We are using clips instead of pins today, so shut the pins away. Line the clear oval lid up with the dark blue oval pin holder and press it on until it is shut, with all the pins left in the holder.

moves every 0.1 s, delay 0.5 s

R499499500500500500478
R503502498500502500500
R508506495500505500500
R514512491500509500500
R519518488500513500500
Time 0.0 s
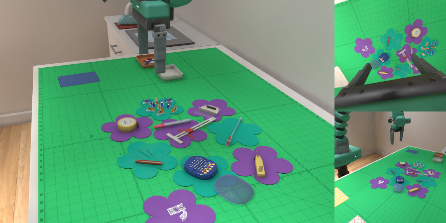C530 R492562412500600500467500594110e446473381

R523521486500516500500
R526523485500517499500
R527523484500518499500
R527524483500518499500
R527525484500518500500
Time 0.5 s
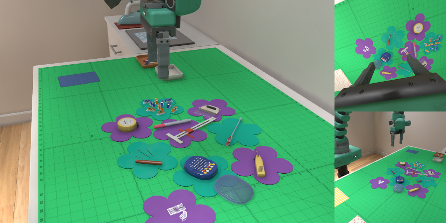C530 R497566410500600500476500597088e449475380

R527525483500518500500
R527525483500518499500
R526526484500518499500
R525526485500518499500
R525527485500518499500
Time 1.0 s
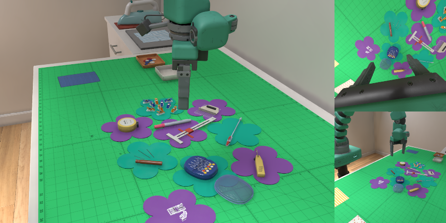C530 R511579401500600500509500600088e462485378

R523529486500518499500
R522529487500518499500
R518530488500517499500
R515529490500515499500
R511522493500512499500
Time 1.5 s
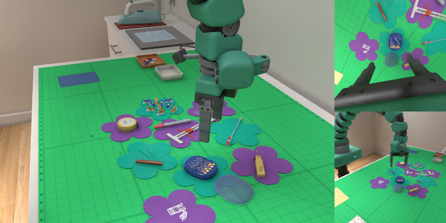C530 R525594393499600500541500591088e476497373

R508518495500510500500
R505514497500507500500
R503509498500505499500
R501504499500503499500
R501501499
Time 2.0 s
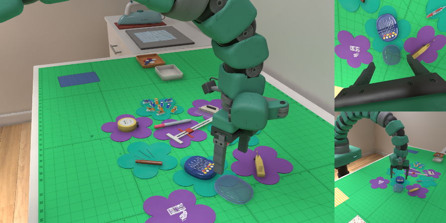C530 R536610387500600500567500574088e487511370

hold
hold
hold
R500498500500501500500
R499500500500500500500
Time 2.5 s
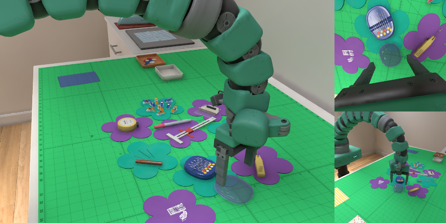C530 R538616386500600500574500567088e491517369

R499506500500498500500
R499512500500496499500
R500517499500496499500
R499518499500497500500
R499516499
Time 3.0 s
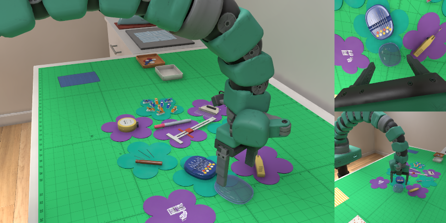C530 R539616385500600500575500567088e491517369

R499512500
R499506500
R499502500
hold
hold
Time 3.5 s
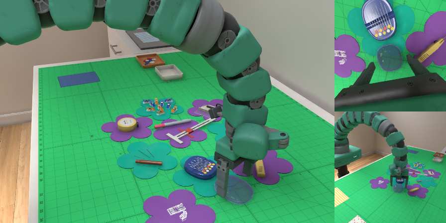C530 R539624385500600500571500571088e492522370

hold
hold
hold
R499497500
hold
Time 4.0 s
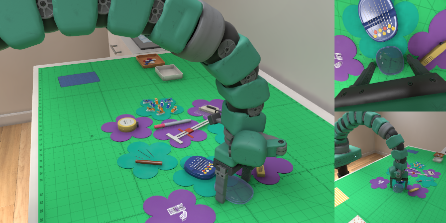C530 R538627385500600500571500571088e493524370

hold
hold
R499498499500500500475
hold
R500499500
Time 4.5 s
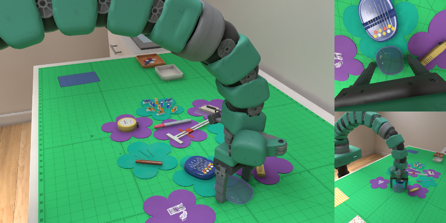C530 R538627385500600500571500571088e493524370

hold
hold
hold
R499498500
R499493500
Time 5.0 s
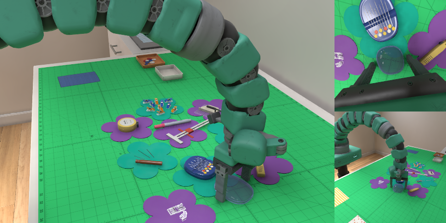C530 R538626385500600500571500571072e493524370

R499487500
R498480501500499500500
R495478505500497500500
R486483513500496500500
R477490522500495500500
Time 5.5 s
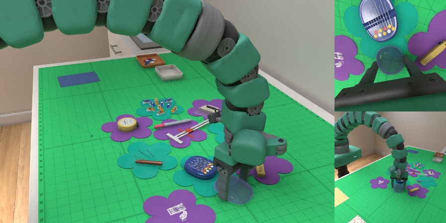C530 R538626385500600500571500571070e493524370

R473495526499494500500
R474498525499494500500
R478499522500495501500
R481500517501497501500
R487502512
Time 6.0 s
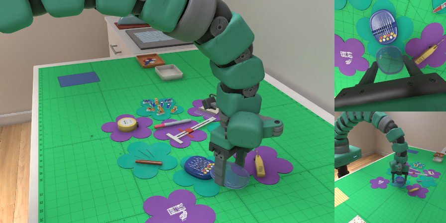C530 R534618389501600500568499574070e489517371

R492503507500499500500
R496501503
hold
hold
R500499500
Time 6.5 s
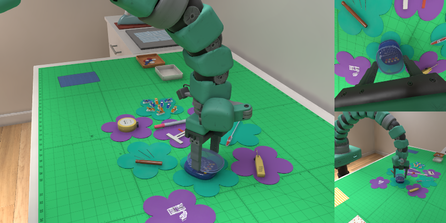C530 R523618401500600500561500579070e481513381

hold
hold
R500501501499499499500
R500503501
R500505501498499499500
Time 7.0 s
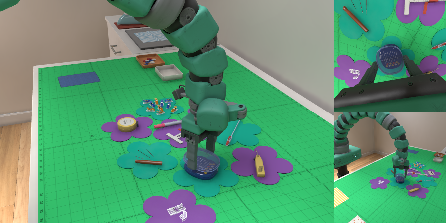C530 R521619402500600500561500580070e480514383

R500506500499499498500
R499506500499499499500
R499504499
R500504500
R500504500
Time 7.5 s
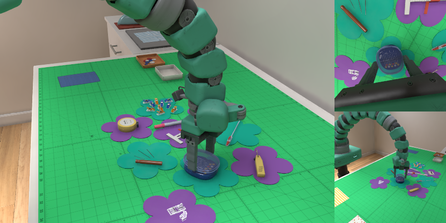C530 R521620403501600499560500580070e479515384

R500504500
R499505500
R499506500500500500500
R500507500
hold
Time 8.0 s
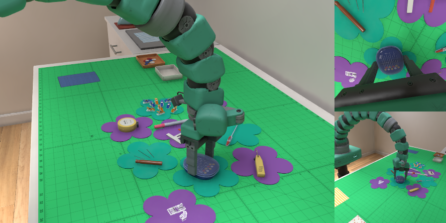C530 R521624403502600497559501581070e480517385

hold
R500504500
R500501500
R500500500
hold
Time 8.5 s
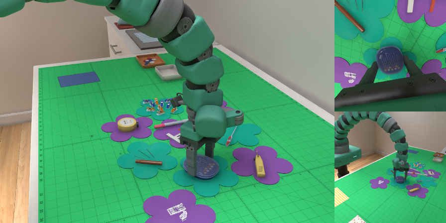C530 R521624403503600497559500581070e480518385

hold
R499500500500500500518
hold
hold
hold
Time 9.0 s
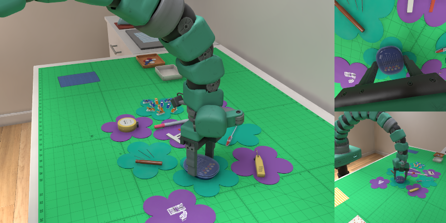C530 R521624403503600497559500581070e480517385

R500495499
R500489499
R499480500
R499470500
R500463500
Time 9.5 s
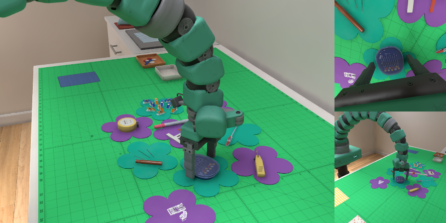C530 R521625403503600497559500581088e480518385

R500461500
R499467500
R499476500
R499486499
hold
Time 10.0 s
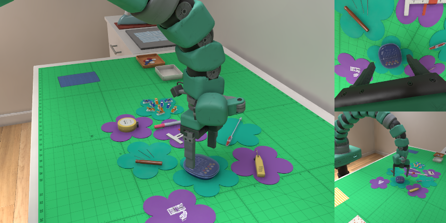C530 R521615403503600498559500581088e478512385

hold
R500498500
hold
hold
hold
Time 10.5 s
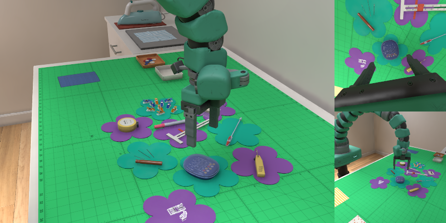C530 R521602403503600498559500581088e474503383

hold
hold
hold
hold
hold
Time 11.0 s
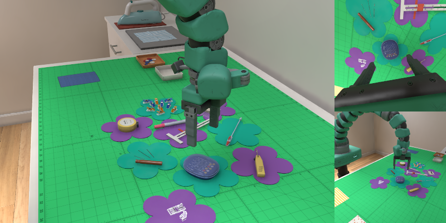C530 R521602403503600497559501581088e474503383

hold
hold
hold
hold
hold
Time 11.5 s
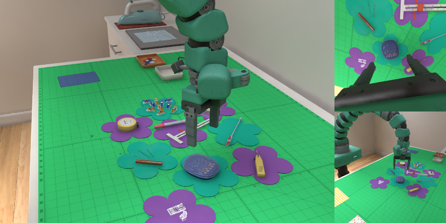C530 R521602403503600497559501581088e474503383

done
